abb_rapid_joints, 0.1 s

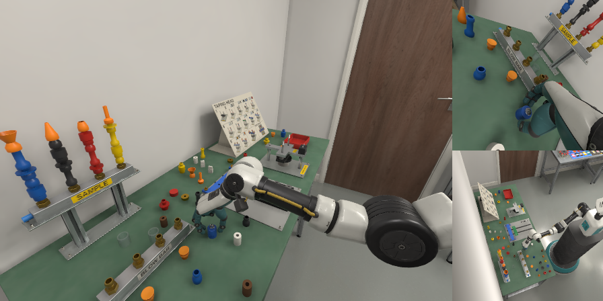R joints 48 -10 53 8 -67 -26, 668 -85 26, 0 -1 -100, 87 50 -1, 36, tips 15 21 125, 23 72 125, 6 71 126, -10 40 66, -22 39 59. Torso joints 378. Base. Camera 388 263 510, 48 -75 -44, -85 -53 -1
MoveAbsJ [47.8,-10.0,53.4,8.0,-66.8,-25.7], vmax, fine, tool0;
g_MoveTo 36.1;
Set_thumb [14.8,20.5,124.8];
Set_index [23.5,71.7,125.5];
Set_middle [6.2,71.5,125.7];
Set_ring [-9.7,40.4,65.8];
Set_little [-21.6,38.7,59.3];
Set_torso [377.7];
Set_base [0.0,0.0,0.0];

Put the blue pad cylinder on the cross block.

g_MoveTo 26.8;
Set_thumb [14.8,26.5,124.8];
Set_index [23.5,66.7,125.5];
Set_middle [6.2,65.5,125.7];
Set_ring [-9.7,40.4,65.7];
Set_little [-21.1,38.6,58.8];
